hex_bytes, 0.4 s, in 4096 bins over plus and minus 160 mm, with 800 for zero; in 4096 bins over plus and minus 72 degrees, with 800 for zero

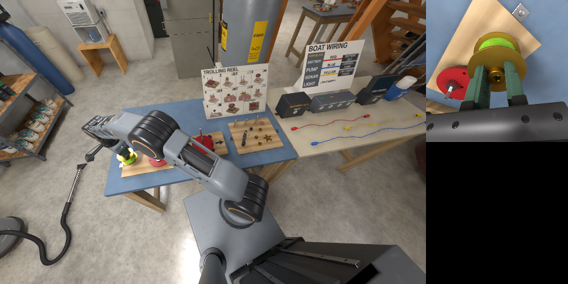R -433 601 344, -1 100 0, -88 -1 47, 23. Base. Head -24 56. Camera 1537, 0 83 56, 100 0 0

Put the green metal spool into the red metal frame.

5204E060C800800800FFF800800800800800
